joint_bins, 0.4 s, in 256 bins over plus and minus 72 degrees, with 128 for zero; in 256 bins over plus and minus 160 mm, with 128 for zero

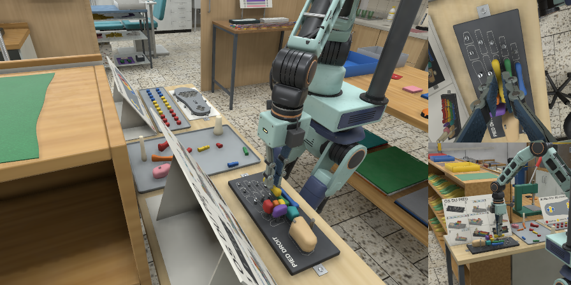R joints -45 32 -11 105 8 45 118, 416 291 948, 0 0 -100, -100 -4 0, 11. Torso joints 391. Base. Camera 764 697 1389, -34 -76 -55, -92 39 3

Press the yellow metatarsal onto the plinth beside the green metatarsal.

129 131 129 129 129 124 127 15 128 128 128 128
